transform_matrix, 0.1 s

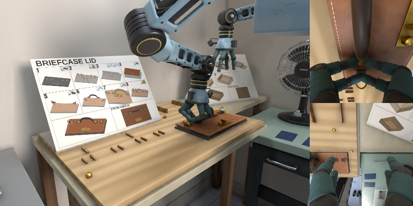R 394 -240 218, 0 1 -100, 1 -100 -1, 112, tips 19 -66 131, 19 66 131, -19 66 131, -19 -66 131. L 327 56 35, 0 15 -99, -100 0 0, 10, tips 19 13 108, 19 -13 108, -19 -6 108, -19 6 108. Base. Camera -135 660 314, 72 -64 -26, -67 -74 -1
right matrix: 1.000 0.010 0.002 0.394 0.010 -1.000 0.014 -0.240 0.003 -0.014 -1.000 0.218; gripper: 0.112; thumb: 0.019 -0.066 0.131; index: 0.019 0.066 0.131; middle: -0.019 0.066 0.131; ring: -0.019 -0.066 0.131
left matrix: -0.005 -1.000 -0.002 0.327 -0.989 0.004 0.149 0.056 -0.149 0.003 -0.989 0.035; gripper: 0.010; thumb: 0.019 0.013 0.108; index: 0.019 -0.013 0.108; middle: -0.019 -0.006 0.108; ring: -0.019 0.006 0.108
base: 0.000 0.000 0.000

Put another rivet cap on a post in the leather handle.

right matrix: 1.000 0.010 0.002 0.394 0.010 -1.000 0.013 -0.240 0.002 -0.013 -1.000 0.218; thumb: 0.019 -0.067 0.131; ring: -0.019 -0.067 0.131
left matrix: -0.005 -1.000 -0.002 0.326 -0.989 0.005 0.149 0.056 -0.149 0.003 -0.989 0.035; gripper: 0.000; thumb: 0.019 0.011 0.107; index: 0.019 -0.010 0.107; middle: -0.019 -0.003 0.106; ring: -0.019 0.003 0.106
